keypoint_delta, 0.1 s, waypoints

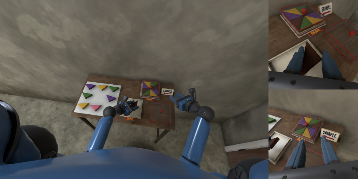R 257 661 362, -35 58 74, 91 0 42, 38. L 3 780 357, 66 58 49, 59 0 -80, 43. Base. Camera 855, 0 85 53, 100 0 0

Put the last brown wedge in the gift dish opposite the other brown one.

R500499500 L502502500497500502504500495 B500500500
